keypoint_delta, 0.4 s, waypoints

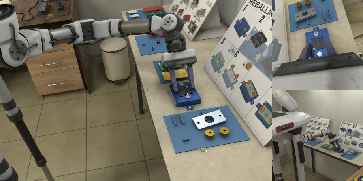R 116 537 693, 11 75 -65, -99 0 -16, 48. Base. Camera 574, -6 61 79, 100 9 0

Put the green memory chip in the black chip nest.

R499493500506500501494500499 B500500500
